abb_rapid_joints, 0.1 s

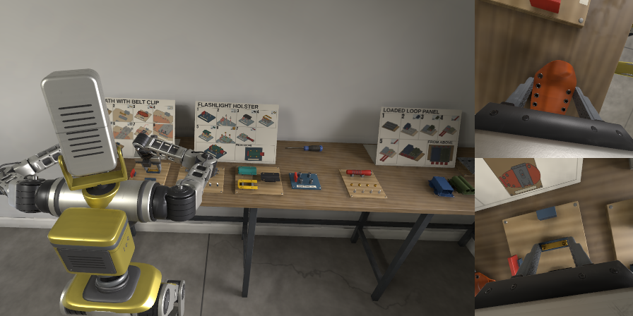R joints 73 11 -78 90 -126 93 72, 496 13 30, 34 1 -94, 2 -100 0, 54. L joints 55 55 -57 107 -99 90 -44, 426 227 7, 1 -21 -98, -100 -2 0, 76. Torso joints 383. Base. Camera -570 -392 916, 80 0 -60, 3 -100 4
T_ROB_R: MoveAbsJ [73.4,11.0,-77.6,89.6,-126.0,92.9,72.4], vmax, fine, tool0;
T_ROB_R: g_MoveTo 53.7;
T_ROB_L: MoveAbsJ [55.4,55.4,-56.9,106.6,-98.7,89.5,-43.7], vmax, fine, tool0;
T_ROB_L: g_MoveTo 75.6;
Set_torso [383.0];
Set_base [0.0,0.0,0.0];

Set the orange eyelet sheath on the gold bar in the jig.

T_ROB_R: MoveAbsJ [73.5,11.0,-77.5,89.6,-125.9,93.0,72.4], vmax, fine, tool0;
T_ROB_L: MoveAbsJ [55.5,55.4,-56.8,106.6,-98.6,89.6,-43.7], vmax, fine, tool0;
T_ROB_L: g_MoveTo 66.0;
